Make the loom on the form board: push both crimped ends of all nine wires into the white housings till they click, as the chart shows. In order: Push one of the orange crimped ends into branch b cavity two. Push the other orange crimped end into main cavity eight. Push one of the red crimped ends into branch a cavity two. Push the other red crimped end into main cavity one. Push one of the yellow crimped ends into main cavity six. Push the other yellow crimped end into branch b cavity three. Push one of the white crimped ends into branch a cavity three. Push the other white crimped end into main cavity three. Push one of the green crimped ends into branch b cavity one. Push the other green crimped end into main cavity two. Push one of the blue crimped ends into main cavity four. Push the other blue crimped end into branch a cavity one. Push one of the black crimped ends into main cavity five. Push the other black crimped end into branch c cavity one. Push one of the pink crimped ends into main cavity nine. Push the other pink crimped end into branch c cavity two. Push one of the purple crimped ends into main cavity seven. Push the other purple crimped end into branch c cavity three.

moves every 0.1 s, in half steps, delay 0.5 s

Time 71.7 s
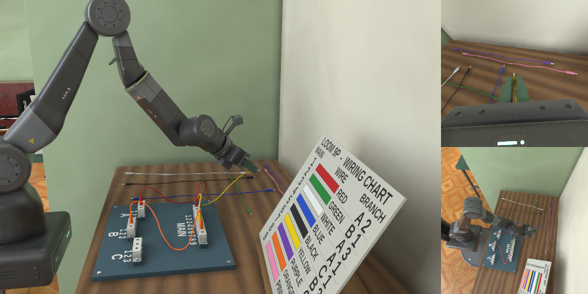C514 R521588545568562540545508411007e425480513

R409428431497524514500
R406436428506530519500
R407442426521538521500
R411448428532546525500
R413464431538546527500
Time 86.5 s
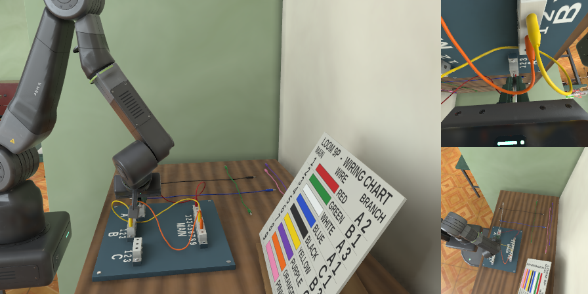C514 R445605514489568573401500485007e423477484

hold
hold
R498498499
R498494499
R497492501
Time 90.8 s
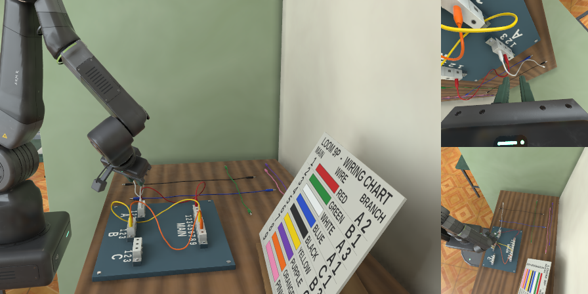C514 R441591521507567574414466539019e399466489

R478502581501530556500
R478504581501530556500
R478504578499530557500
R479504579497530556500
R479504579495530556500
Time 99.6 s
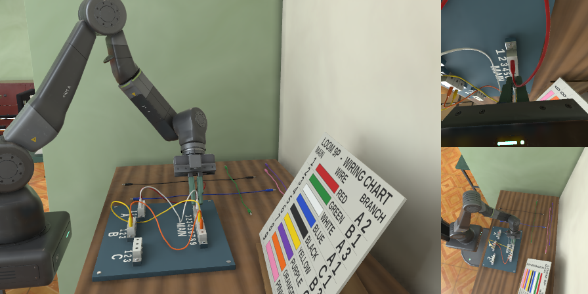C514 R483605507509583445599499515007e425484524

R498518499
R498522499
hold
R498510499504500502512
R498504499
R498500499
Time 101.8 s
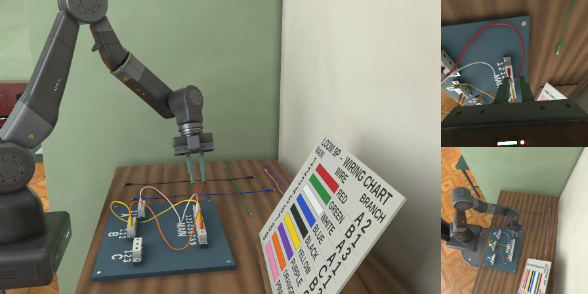C514 R485592528514595471599489513019e412475520

R526506635550496511500
R524506634551496509500
R525506632551496509500
R525506632550496507500
R525508630548496506500
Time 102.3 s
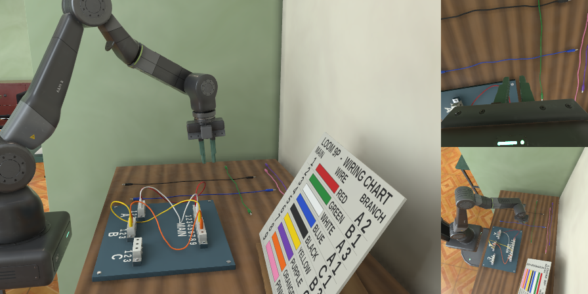C514 R491591565505599516599493510019e419481526

R522520624546496507500
R520538614541498507500
R516556595531498509500
R512568575523498507500
R509562555515500505500
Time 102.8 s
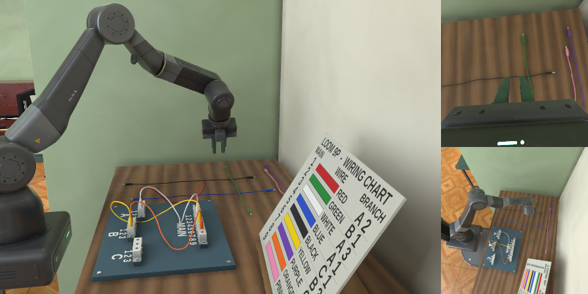C514 R498592602496581558599496511019e431494535

R506548538512500503500
R502526519
R501510503
hold
hold
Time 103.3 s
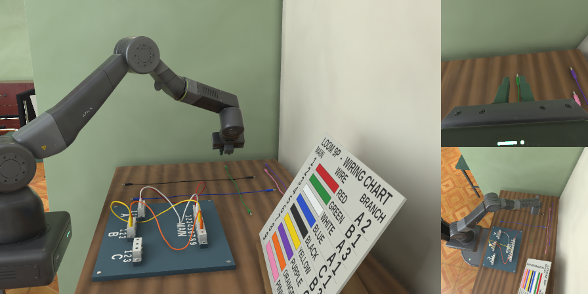C514 R503605629490561579599499513019e444514546

R499512497
R499524497502500501500
R500526496
R498522495
R497516496
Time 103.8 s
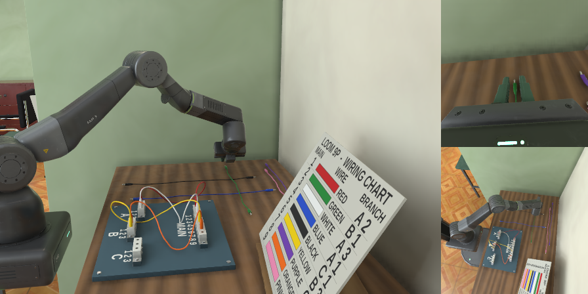C514 R504610633489558581599500513019e445518547

R498510499
hold
hold
R498498499500500500481
hold
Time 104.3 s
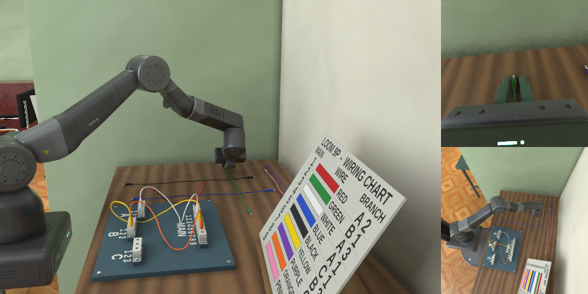C514 R504617633489557581599500513019e447522548

hold
hold
hold
hold
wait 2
R491476482496500498500
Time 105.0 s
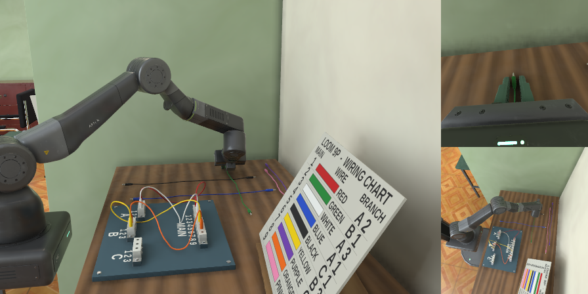C514 R504618633489557581599500513007e448523548

R483452463492502498500
R474438443484502497500
R469442431478500496500
R463444422471500495500
R459448411468500493500
R457448406466500492500
R455448400465502490500
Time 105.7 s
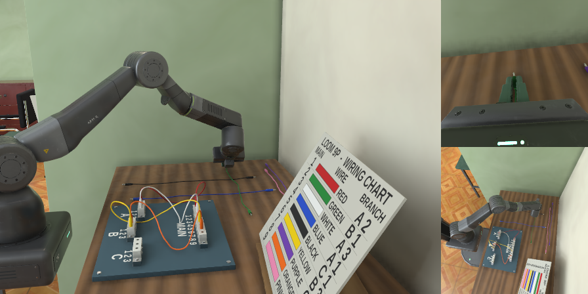C514 R501611627491561579599500512007e443512544

R451456391463502489500
R448466383461502490500
R445478380459500489500
R442488376457500488500
R441494374455500487500
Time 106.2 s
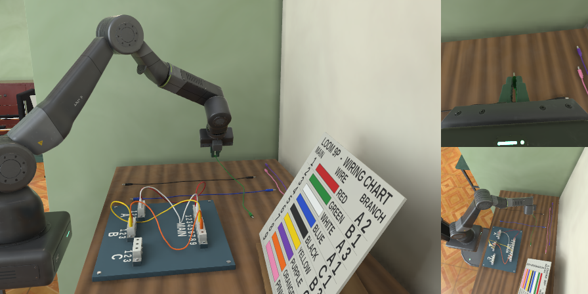C514 R491597604495580560599497512007e426489534

R444496373457498488500
R444496373458498486500
R443496374459496484500
R442494376461494483500
R443494374463492484500
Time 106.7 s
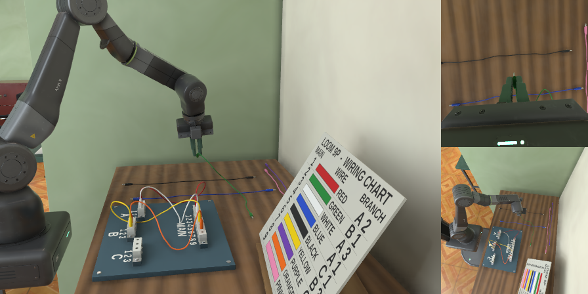C514 R476590572506596527599490513007e407474523

R443496374465492485500
R444496377467492486500
R446494378469492485500
R447498381471494486500
R452510394472496493500
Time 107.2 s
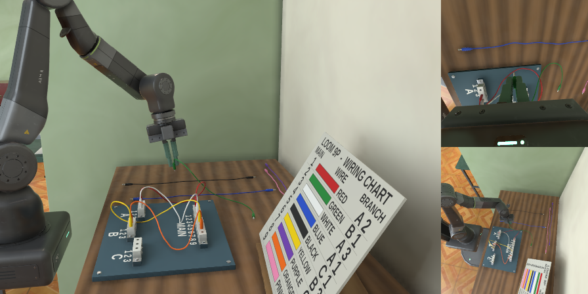C514 R461589538519598491596483522007e391466511

R461526412473496500500
R477546447475496510500
R492558480478496518500
R499554497482498518500
R500542500487498514500
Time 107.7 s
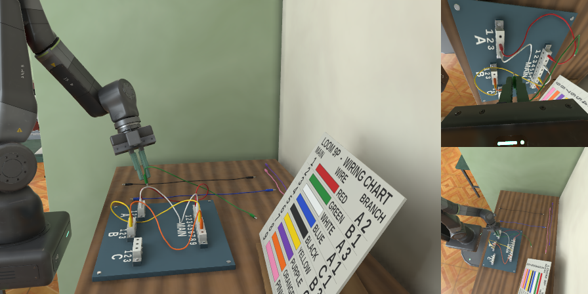C514 R446588505533588466591479535007e380463500

R498524499
R498508499499500502500
hold
hold
hold
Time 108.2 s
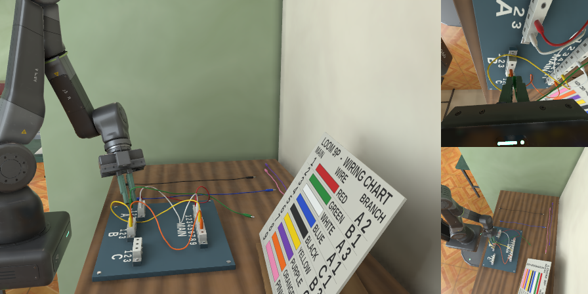C514 R442601496525583449591497540007e398469514

hold
R500500500
hold
hold
hold
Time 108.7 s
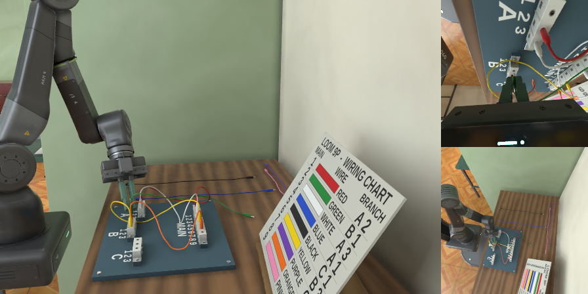C514 R442603496523582448591500541007e400469515

hold
R499500502
R497502501
hold
R498504499
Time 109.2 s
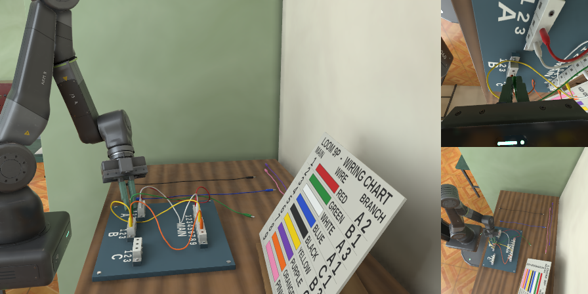C514 R442603496523582448591500541007e400469516

R499508502
R500512500
R498508499
hold
hold
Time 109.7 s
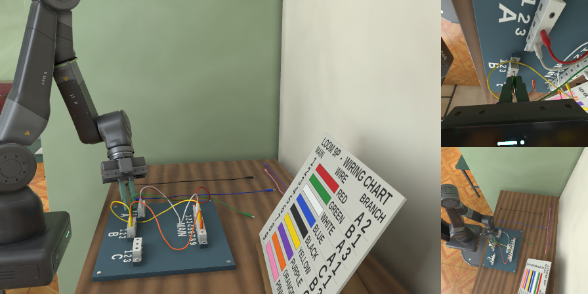C514 R442604496523582448591500541007e401470516

R500508500
R500516500
R500518500
R500520500
R501518498
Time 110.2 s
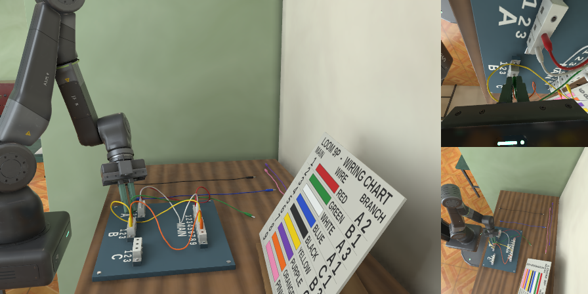C514 R442605496524582448591499541007e402471517

R501512498504500502511
R501504498
R501500498
hold
hold
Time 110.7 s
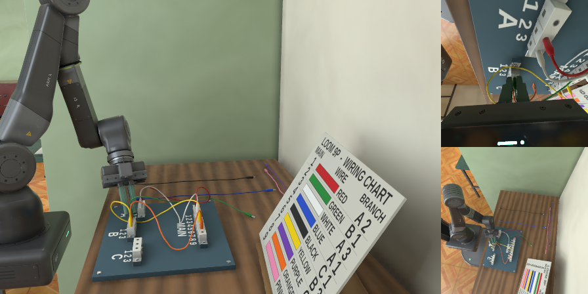C514 R442607496524581447591499541008e405472520

hold
hold
hold
R498498499
hold
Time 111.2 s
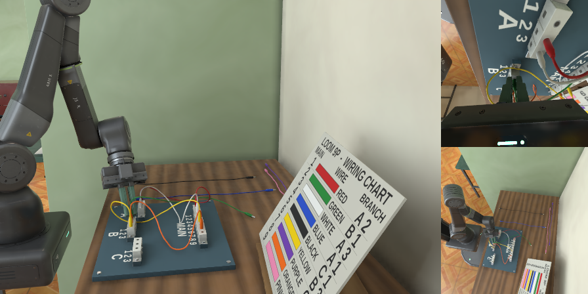C514 R442607496523582448591500541007e405472519

hold
hold
R500492500
R500486500
hold
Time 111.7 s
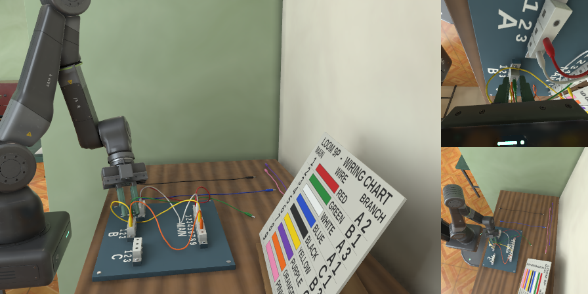C514 R442607496523582448591500541019e405472519

hold
hold
R498498499500500500481
hold
hold
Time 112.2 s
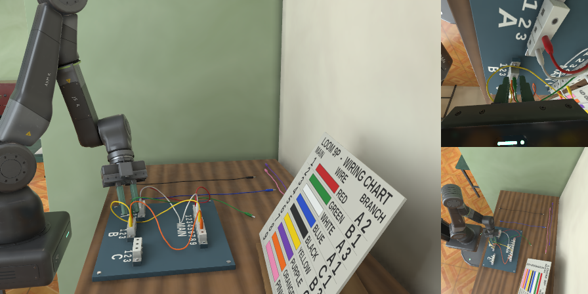C514 R442606496523582448591499541019e402471517

R501500498
hold
hold
hold
hold
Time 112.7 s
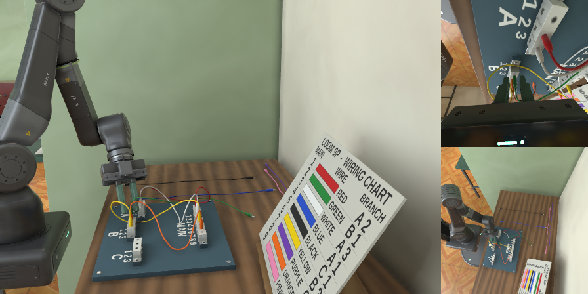C514 R441605496523582448591499541016e402471517

R500508500
R500516500
R500522500
R501522498
R501518498
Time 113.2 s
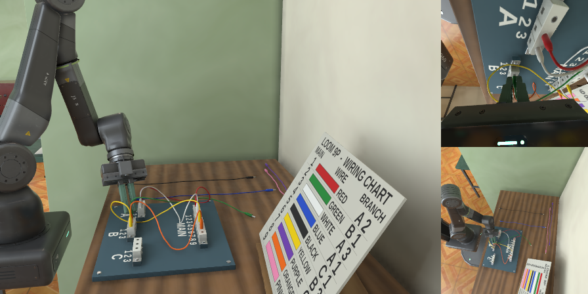C514 R442605496523582448591500541007e402471517

R501512498504500502511
R500504500
R500498500
R498496499
R499496497
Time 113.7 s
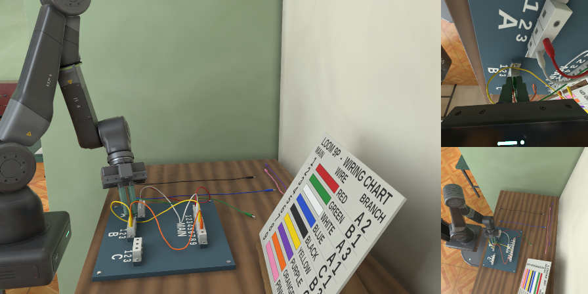C514 R442608496524581447591499541008e406473520

hold
hold
hold
hold
R497474514503482499500
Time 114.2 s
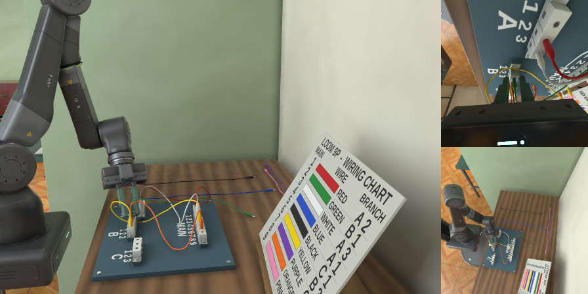C514 R442607496524582448591499541019e405472519

R497450530503464499500
R503442530499454502500
R518448527493450505500
R532456522487448509500
R538466518480446513500
R546478516476446517500
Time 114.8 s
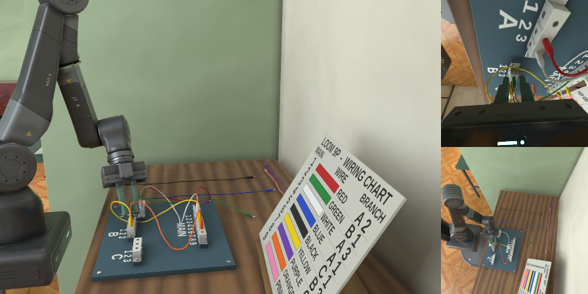C514 R442604499528583452587499549019e396468514

R552486516471446519500
R556492514467446522500
R556498512466448524500
R556502512466448524500
R556502512464448523500
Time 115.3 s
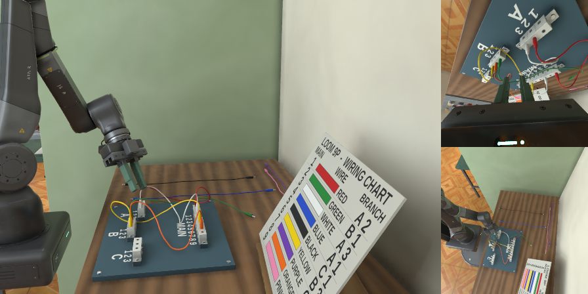C514 R448592505543581460553513584019e387465506

R556502509464448523500
R556502509465448525500
R556502512465448525500
R556504512464450525500
R556502509464450525500
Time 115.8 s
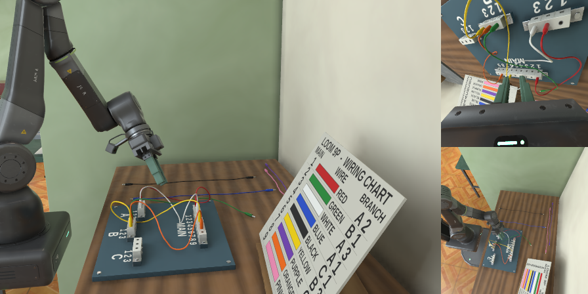C514 R464591509546578458501547588019e397468512

R555502511464450525500
R555502511464450525500
R555502511464450525500
R556502509464450525500
R555502511463452526500
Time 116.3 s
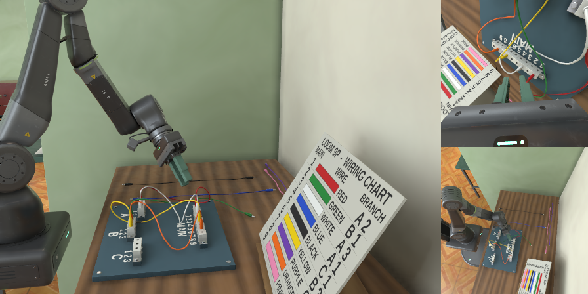C514 R480592512548575455450566556019e408473517

R555504511461452525500
R555506511461452525500
R555516511462452528500
R554528513462454528500
R551546514462456528500
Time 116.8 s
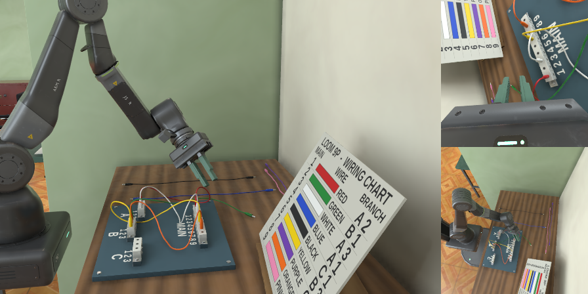C514 R495593515552571453420560501019e418478520

R548562512462460528500
R539562510468468524500
R527550509477476520500
R513526504488488510500
hold
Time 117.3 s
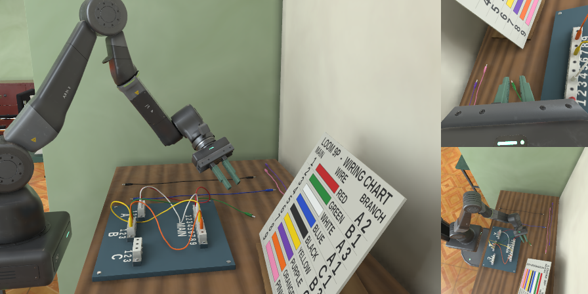C514 R511598519555568451420528447019e430488525

hold
hold
hold
hold
hold
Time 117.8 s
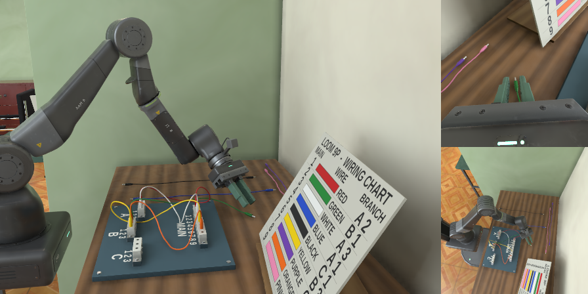C514 R519611521554567448431500428019e440498529

R496498498
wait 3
R499512497503498504500
R497524496505498507500
R498526495505500507500
R497522496505500504500
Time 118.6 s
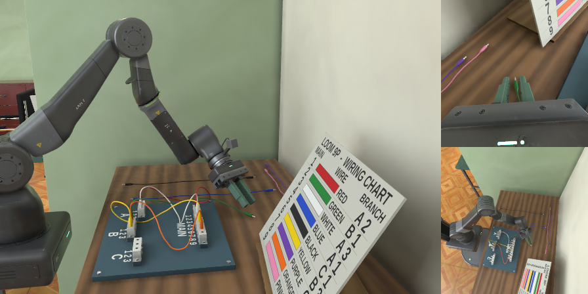C514 R519611521554567449431500428019e439498529

R497516496
R498510499
R498506499
hold
hold
R499498497500500500481
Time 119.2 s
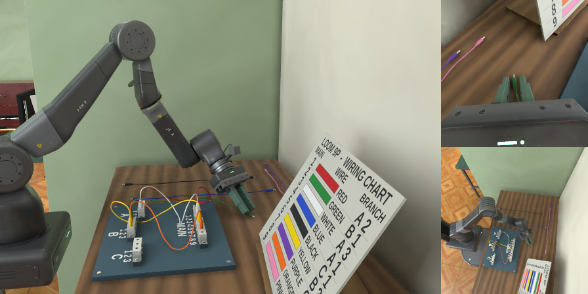C514 R519617521551571452432500427019e442500529

hold
hold
hold
hold
hold
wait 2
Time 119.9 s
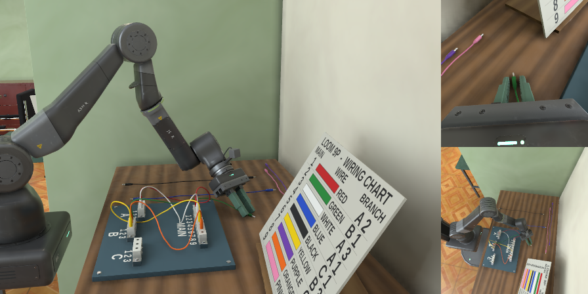C514 R519618521551571452432500427019e443501529

R490470497512508497500
R484442497526516493500
R478430494537526487500
R475434492546532487500
R475438492553536488500
R477444493553536488500
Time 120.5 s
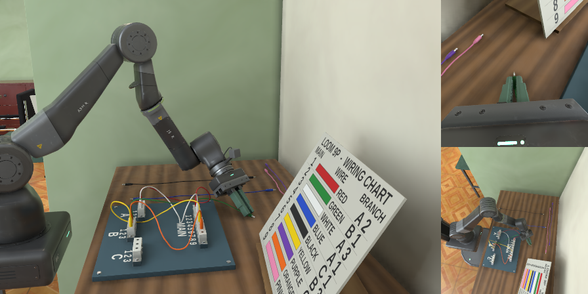C514 R518616521551572453430503429007e441498528

R477450493552536490500
R475454492552538490500
R475456492552538490500
R475460492552538490500
R474464494552538490500
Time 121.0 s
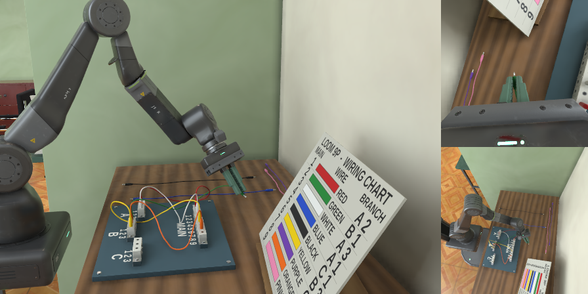C514 R512598519549583473416537461007e426482517

R470466492551538491500
R470468492548534492500
R469468491545530491500
R459460489546528487500
R452450485549528482500
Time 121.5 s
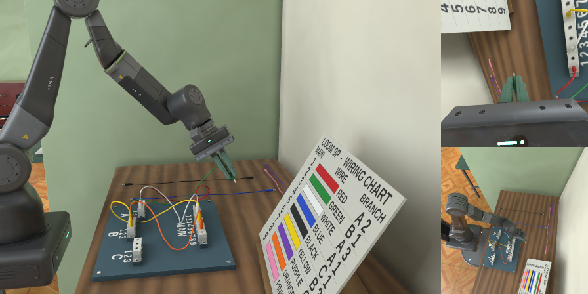C514 R506587517552585497416552516007e412472508

R453448486545522482500
R460454491537516484500
R463456493535514488500
R461460492541518489500
R457470492551522491500
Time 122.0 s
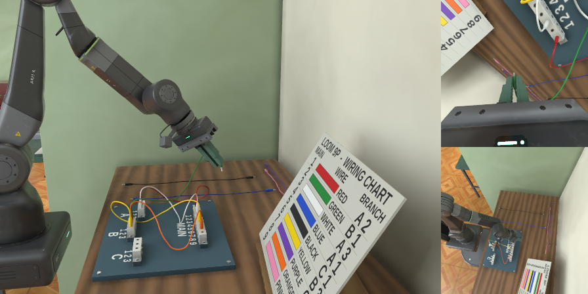C514 R496576514564575518434542562007e395466499

R466518492541522502500
R482582496524518519500
R496616500509512527500
R500618500501506530500
R498602499497502525500
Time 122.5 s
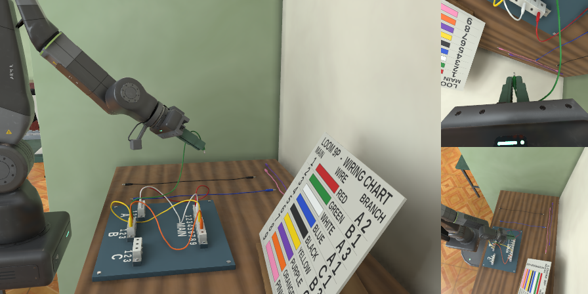C514 R485565512577556530452519586007e380462493

R498582499495502520500
R498564499495500515500
R498550499497500512500
R498530499499500506500
R497510501
